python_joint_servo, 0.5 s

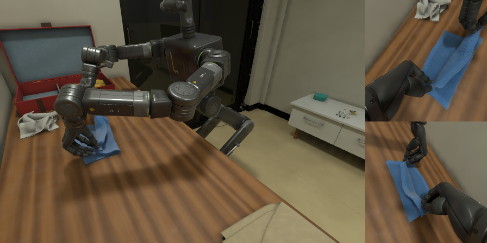R joints 97 20 -78 90 72 -75 41, 555 18 88, -17 0 -99, 85 50 -14, 0, tips 15 46 124, 22 55 126, 4 56 126, -12 49 122, -28 51 109. L joints 92 32 -70 57 93 -86 -7, 614 212 44, -46 -1 -89, -72 58 37, 2, tips 15 -34 126, 21 -50 125, 4 -52 125, -12 -47 121, -27 -49 109. Torso joints 168. Base. Camera 652 851 471, -47 -72 -51, -84 54 0
right.servo_j([1.691, 0.357, -1.359, 1.570, 1.251, -1.313, 0.710])
right.gripper.move(0.000)
right.move_thumb(0.015, 0.046, 0.124)
right.move_index(0.022, 0.055, 0.126)
right.move_middle(0.004, 0.056, 0.126)
right.move_ring(-0.012, 0.049, 0.122)
right.move_little(-0.028, 0.051, 0.109)
left.servo_j([1.597, 0.561, -1.230, 0.992, 1.624, -1.501, -0.129])
left.gripper.move(0.002)
left.move_thumb(0.015, -0.034, 0.126)
left.move_index(0.021, -0.050, 0.125)
left.move_middle(0.004, -0.052, 0.125)
left.move_ring(-0.012, -0.047, 0.121)
left.move_little(-0.027, -0.049, 0.109)
torso.move(0.168)
base.move(0.000, 0.000, 0.000)

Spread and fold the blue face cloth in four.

right.servo_j([1.676, 0.278, -1.316, 1.258, 1.414, -1.337, 0.420])
right.move_thumb(0.016, 0.056, 0.121)
right.move_index(0.021, 0.050, 0.124)
right.move_middle(0.004, 0.051, 0.124)
right.move_ring(-0.012, 0.048, 0.122)
left.servo_j([1.615, 0.510, -1.234, 0.883, 1.640, -1.560, -0.163])
left.gripper.move(0.000)
left.move_thumb(0.016, -0.055, 0.119)
left.move_index(0.020, -0.042, 0.122)
left.move_middle(0.004, -0.049, 0.123)
left.move_ring(-0.012, -0.048, 0.121)
